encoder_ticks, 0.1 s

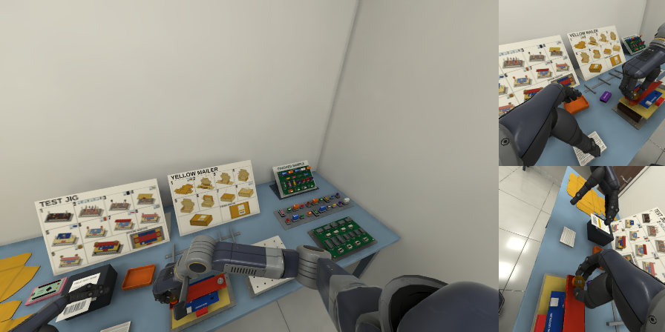R joints 13 47 -77 91 47 -64 -2, 408 109 101, 0 -1 -100, 34 94 -1, 19, tips 13 30 123, 24 65 125, 7 63 125, -10 41 57, -22 41 52. L joints 100 38 -77 95 89 -77 -27, 412 303 147, -1 -56 -83, -94 29 -19, 96, tips 15 12 123, 21 -106 124, 4 -106 125, -13 -107 122, -28 -104 102. Torso joints 651. Base. Camera 118 -30 715, 80 -30 -53, -35 -94 0
2201,2578,1174,3085,2580,1323,2026,19,13,30,123,24,65,125,7,63,125,-10,41,57,-22,41,52,3187,2482,1177,3125,3066,1171,1739,96,15,12,123,21,-106,124,4,-106,125,-13,-107,122,-28,-104,102,651,0,0,2048

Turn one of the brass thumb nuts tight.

2145,2514,1195,3139,2305,1226,2382,4,18,43,120,23,57,123,6,58,123,-10,41,56,-22,42,51,3187,2481,1177,3124,3066,1171,1738,96,15,12,123,21,-106,124,4,-106,125,-13,-107,122,-28,-104,102,651,0,0,2048
